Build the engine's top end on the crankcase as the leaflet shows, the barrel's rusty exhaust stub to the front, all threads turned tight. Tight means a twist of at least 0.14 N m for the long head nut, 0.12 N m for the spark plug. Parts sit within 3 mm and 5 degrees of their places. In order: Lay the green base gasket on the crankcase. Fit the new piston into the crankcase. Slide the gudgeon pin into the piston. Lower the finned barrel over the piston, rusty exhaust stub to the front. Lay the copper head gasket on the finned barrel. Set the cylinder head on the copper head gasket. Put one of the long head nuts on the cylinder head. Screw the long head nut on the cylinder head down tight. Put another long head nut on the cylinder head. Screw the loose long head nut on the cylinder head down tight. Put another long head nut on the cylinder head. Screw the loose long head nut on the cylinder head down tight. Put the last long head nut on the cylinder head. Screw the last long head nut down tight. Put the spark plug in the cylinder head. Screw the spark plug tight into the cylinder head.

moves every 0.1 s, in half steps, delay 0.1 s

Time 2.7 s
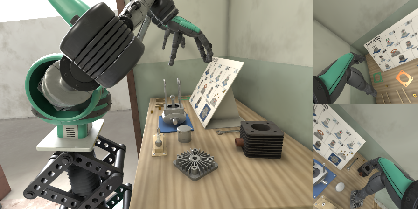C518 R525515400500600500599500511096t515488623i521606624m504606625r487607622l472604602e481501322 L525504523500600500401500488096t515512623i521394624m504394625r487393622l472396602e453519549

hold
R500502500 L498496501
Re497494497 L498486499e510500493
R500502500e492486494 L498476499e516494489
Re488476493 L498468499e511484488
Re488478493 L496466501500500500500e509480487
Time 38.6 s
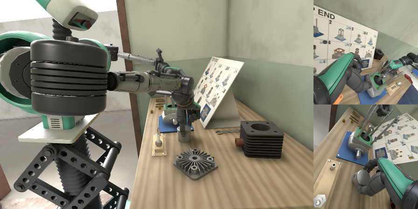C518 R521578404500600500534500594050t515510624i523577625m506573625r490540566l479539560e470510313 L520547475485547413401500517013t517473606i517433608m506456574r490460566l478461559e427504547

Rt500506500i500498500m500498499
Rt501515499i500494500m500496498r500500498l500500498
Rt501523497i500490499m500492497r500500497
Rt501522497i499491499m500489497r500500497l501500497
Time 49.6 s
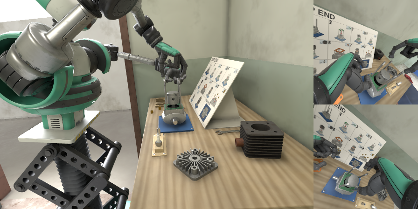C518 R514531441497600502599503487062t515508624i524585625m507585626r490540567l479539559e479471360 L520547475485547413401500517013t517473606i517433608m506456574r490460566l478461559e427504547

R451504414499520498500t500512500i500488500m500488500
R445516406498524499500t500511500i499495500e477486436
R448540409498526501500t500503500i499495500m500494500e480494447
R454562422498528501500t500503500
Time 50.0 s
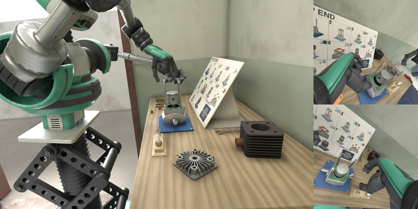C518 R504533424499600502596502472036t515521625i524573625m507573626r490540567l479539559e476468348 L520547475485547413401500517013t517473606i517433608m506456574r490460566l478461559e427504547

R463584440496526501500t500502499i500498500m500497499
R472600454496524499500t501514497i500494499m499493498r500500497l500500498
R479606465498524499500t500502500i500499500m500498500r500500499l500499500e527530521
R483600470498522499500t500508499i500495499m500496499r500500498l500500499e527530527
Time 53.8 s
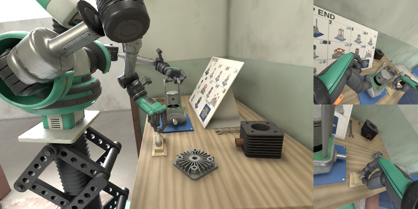C518 R495577407500600500583500444002t514538623i524557626m506554623r490540559l479540553e485484351 L520547475485547413401500517013t517473606i517433608m506456574r490460566l478461559e427504547

R500484500i498492497l500501498
R500482500t503505498i499493497m500501500r500501499
R500478500t503503499i499494498m500502501r500502499
R500474500t503502499i499495498r499502500l500500501e491482497
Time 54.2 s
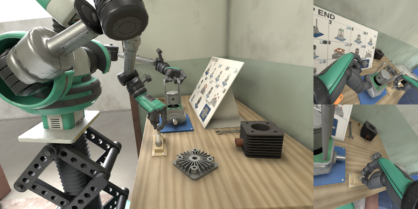C518 R495574407500600500583500444003t515538624i524557626m506555624r490541557l478541551e484483350 L520547475485547413401500517013t517473606i517433608m506456574r490460566l478461559e427504547

R499470498t503504499i498494498m500501500r499501501
R500464500t502506499i498493498m500499500
R500470500t502508498m500498499r500500499
Rt502509497i498492497l501501499
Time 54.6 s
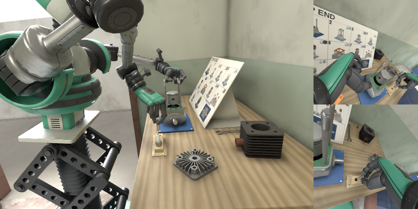C518 R495567407500600500583500444004t515537624i524557626m506555624r490542558l478541552e482478348 L520547475485547413401500517013t517473606i517433608m506456574r490460566l478461559e427504547

Rm500498499r500501498
Rt503506498i499493497m500499500r500501499
Ri499493498
Rt503508498i499492498
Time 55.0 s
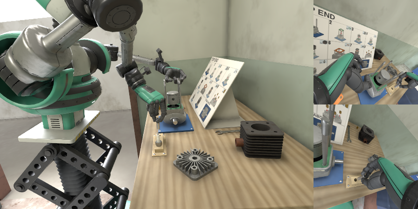C518 R495567407500600500583500444003t515537624i524557626m506554624r490543556l479542551e481478348 L520547475485547413401500517013t517473606i517433608m506456574r490460566l478461559e427504547

hold
Rt503507498
Rt502505499i498493498m500501501r500500501l500499501
R502496501507504502500t501503500i498495498m500502501r500499502l500499502
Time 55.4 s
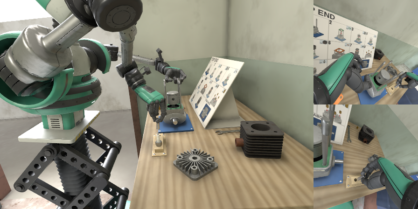C518 R495567407500600500583500444003t515537624i525557626m506554624r490543557l478542551e481478348 L520547475485547413401500517013t517473606i517433608m506456574r490460566l478461559e427504547

R509494502519510509500t501502500r500499503l500499503
R515492500529514514500i499496498m500502500r500499503l501499503
R516492499534516515500t501503499i499497499r500499503l501499503
R516492499534516515500r500499503
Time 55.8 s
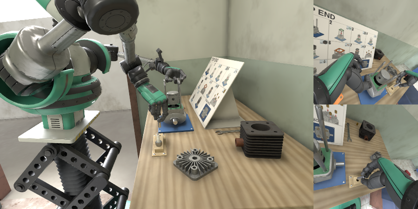C518 R497566408493598519577517439006t515535625i524556626m506556624r490541561l479540555e480481337 L520547475485547413401500517013t517473606i517433608m506456574r490460566l478461559e427504547

R515492502534518515500l500499502e481520443
R515492502534518515500t501502499r500500502
R515492502532516517500r500500502l500500502
R515494502532516517500t501503499
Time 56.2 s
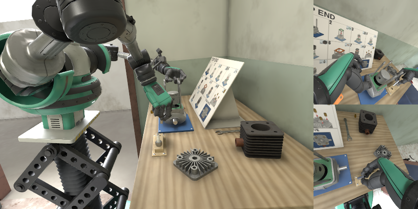C518 R500564410486589543566541437006t515535625i524556626m506557624r490541563l478539557e475487325 L520547475485547413401500517013t517473606i517433608m506456574r490460566l478461559e427504547

R515494502534516515500t502507499i499496499m500499500r500499500l501500500
R513496500534516515500t502509497i499494498m500498499r500500497l501500498
R513494500534516515500t502509498
R513494502534518515500t502505498i499494498m500499500r500500497l500500498
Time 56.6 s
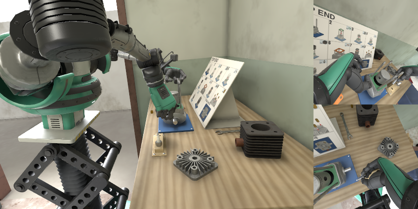C518 R503562411483574565553563442003t515537624i524557626m506555624r490541562l479539556e471494316 L520547475485547413401500517013t517473606i517433608m506456574r490460566l478461559e427504547

R513496502532518516500t502503499r500501498l500501498
R513496502532516516500t502502499i499495498m500501500e480524475
R513496502534516515500m500501501r500501500e478522475
R511496503534516515500i499496499r500500501l500500501
